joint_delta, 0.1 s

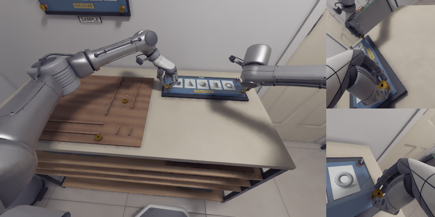R joints 82 63 -94 105 55 -81 116, 711 -336 53, 1 1 -100, 66 -75 0, 17, tips 16 34 134, 26 67 135, 7 67 135, -12 46 60. L joints 72 38 -59 79 104 -68 -44, 701 51 52, 0 -1 -100, 5 100 -1, 17, tips 16 -34 134, 26 -66 135, 7 -67 135, -11 -47 60. Torso joints 592. Base. Camera 134 8 508, 66 7 -75, 11 -99 0

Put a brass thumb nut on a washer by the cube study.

R508432521421599362664485t499509498i499496499m500497498r500500500 L540410524314572313204485t499491498i499505499m500505498r500501500 T502 B500500500
